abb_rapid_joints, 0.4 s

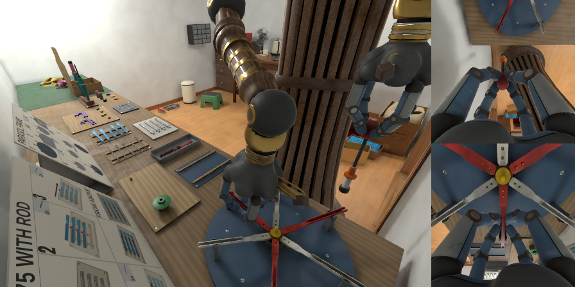R joints 24 27 -72 59 22 -79 105, 588 -132 70, -7 -16 -98, 39 -91 12, 23, tips 0 -21 178, 22 0 178, 0 21 178, -21 -1 178. L joints -54 -14 27 118 6 -105 141, 414 114 261, 0 0 -100, 37 -93 0, 19, tips 0 18 179, 19 0 178, 0 -20 179, -19 0 179. Torso joints 700. Base. Camera 930 -41 484, -76 -37 -53, -41 91 -5
T_ROB_R: MoveAbsJ [24.4,26.7,-72.0,59.2,22.1,-78.9,104.7], vmax, fine, tool0;
T_ROB_R: g_MoveTo 22.7;
T_ROB_R: Set_thumb [0.0,-21.0,178.4];
T_ROB_R: Set_index [21.9,-0.1,178.3];
T_ROB_R: Set_middle [0.4,21.3,178.3];
T_ROB_R: Set_ring [-20.9,-0.8,178.3];
T_ROB_L: MoveAbsJ [-53.7,-14.0,26.8,118.0,6.4,-105.2,141.3], vmax, fine, tool0;
T_ROB_L: g_MoveTo 18.6;
T_ROB_L: Set_thumb [0.0,18.1,178.6];
T_ROB_L: Set_index [19.3,-0.1,178.4];
T_ROB_L: Set_middle [-0.1,-20.1,179.1];
T_ROB_L: Set_ring [-19.2,0.0,178.5];
Set_torso [700.3];
Set_base [0.0,0.0,0.0];

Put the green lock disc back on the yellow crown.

T_ROB_R: MoveAbsJ [26.4,26.1,-72.5,62.6,21.1,-81.0,104.2], vmax, fine, tool0;
T_ROB_R: g_MoveTo 26.9;
T_ROB_R: Set_thumb [0.0,-23.3,178.4];
T_ROB_R: Set_index [22.9,-0.1,178.3];
T_ROB_R: Set_middle [0.4,23.3,178.3];
T_ROB_R: Set_ring [-22.8,0.0,178.4];
T_ROB_L: MoveAbsJ [-53.8,-14.1,26.7,118.1,6.4,-105.2,141.3], vmax, fine, tool0;
T_ROB_L: g_MoveTo 3.8;
T_ROB_L: Set_thumb [2.0,4.1,170.6];
T_ROB_L: Set_index [-2.1,-0.6,165.9];
T_ROB_L: Set_middle [0.0,2.7,165.5];
T_ROB_L: Set_ring [2.9,-1.0,165.4];
Set_base [0.1,0.1,0.0];
